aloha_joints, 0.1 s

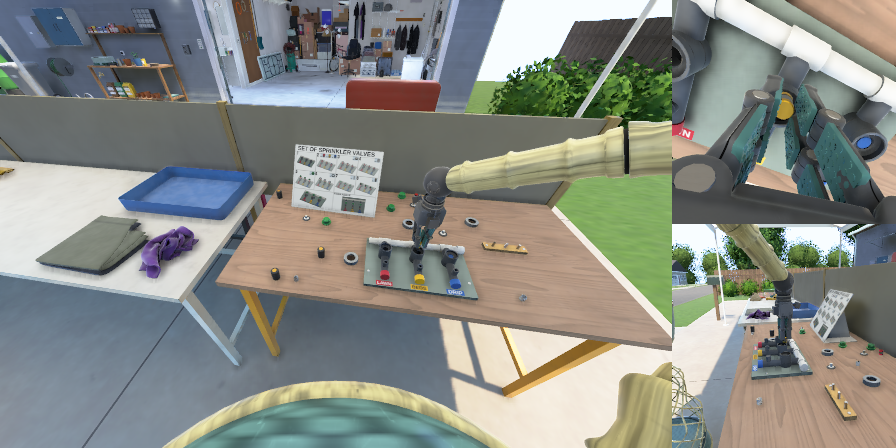R joints 130 45 33 111 -70 -58 45, 695 -302 107, 0 0 -100, 1 -100 0, 15. Torso joints 609. Base. Head 0 41. Camera 135 -1 666, 76 -1 -65, -1 -100 0
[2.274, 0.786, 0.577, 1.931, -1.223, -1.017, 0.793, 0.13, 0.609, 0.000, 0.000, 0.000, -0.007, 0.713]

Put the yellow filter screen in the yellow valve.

[2.281, 0.790, 0.569, 1.946, -1.230, -1.012, 0.801, 0.10, 0.609, 0.000, 0.000, 0.000, -0.007, 0.713]
